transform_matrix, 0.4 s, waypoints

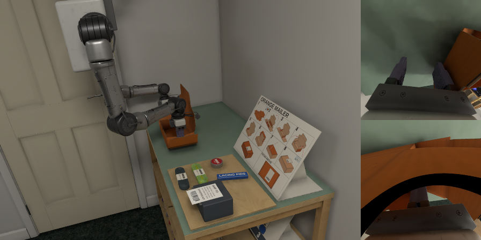R 344 -74 73, 0 0 -100, -2 -100 0, 0. L 342 291 44, -1 -25 -97, -1 -97 25, 60. Base. Camera 106 -1311 727, 18 89 -41, 97 -24 -10
right matrix: 1.000 -0.016 0.005 0.344 -0.016 -1.000 0.003 -0.074 0.005 -0.003 -1.000 0.073; gripper: 0.000
left matrix: 1.000 -0.012 -0.005 0.342 -0.013 -0.967 -0.253 0.291 -0.002 0.253 -0.968 0.044; gripper: 0.060
base: 0.000 0.000 0.000

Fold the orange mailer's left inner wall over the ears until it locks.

right matrix: 1.000 -0.017 0.004 0.342 -0.017 -1.000 -0.001 -0.076 0.004 0.001 -1.000 0.066
left matrix: 1.000 -0.011 -0.006 0.342 -0.013 -0.916 -0.401 0.250 -0.001 0.401 -0.916 0.064
